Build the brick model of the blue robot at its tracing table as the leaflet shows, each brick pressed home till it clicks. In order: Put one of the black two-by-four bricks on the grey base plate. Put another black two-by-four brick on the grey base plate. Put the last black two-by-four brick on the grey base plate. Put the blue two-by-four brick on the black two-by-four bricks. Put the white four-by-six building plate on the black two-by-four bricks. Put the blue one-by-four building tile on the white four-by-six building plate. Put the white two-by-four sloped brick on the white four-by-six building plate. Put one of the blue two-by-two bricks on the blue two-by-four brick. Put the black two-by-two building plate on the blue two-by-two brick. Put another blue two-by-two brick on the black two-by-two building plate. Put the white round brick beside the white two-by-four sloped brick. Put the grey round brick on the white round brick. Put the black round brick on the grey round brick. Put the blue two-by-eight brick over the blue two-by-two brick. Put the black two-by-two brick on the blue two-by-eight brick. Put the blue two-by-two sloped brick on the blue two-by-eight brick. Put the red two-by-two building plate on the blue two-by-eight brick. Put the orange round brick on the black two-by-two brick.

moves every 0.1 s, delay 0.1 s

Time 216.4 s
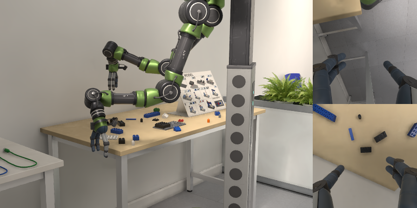C510 R435577842500600500486500401097t500442645i512557646m488557646e516547819 L437626668500600500553500415088t500553645i512448646m488448646e512564703

hold
R501500501
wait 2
R501511500
R500525499
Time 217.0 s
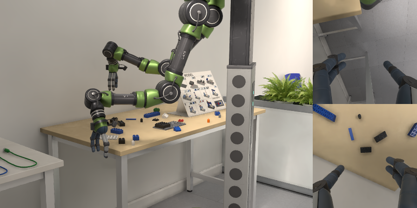C510 R435578842500600500486500401097t500442645i512557646m488557646e515547819 L437626668500600500553500415088t500553645i512448646m488448646e512565703

R500547498
R499564498
R499575498
R500577498
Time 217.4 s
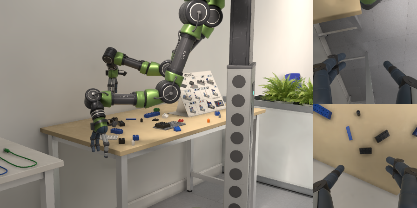C510 R435589841501600500486500401097t500442645i512557646m488557646e517549818 L437626668500600500553500415088t500553645i512448646m488448646e512565703

R501568499
R502554499500499501500
R502534500
R502518500
